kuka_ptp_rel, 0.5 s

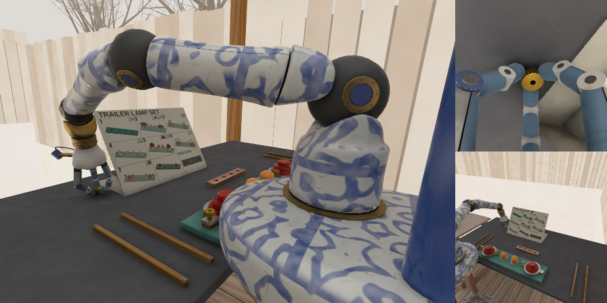R joints -29 78 -50 53 43 58 80, 709 53 21, 14 -20 -97, 4 -98 21, 19, tips 0 -17 146, 15 9 145, -16 9 146. Torso joints 583. Base. Camera 0 419 319, 53 -82 -23, -83 -55 3

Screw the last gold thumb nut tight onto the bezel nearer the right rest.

PTP_REL {A1 -0.60, A2 -2.03, A3 -0.13, A4 1.60, A5 -0.70, A6 0.56, A7 -1.50}
GRIP(4.2)
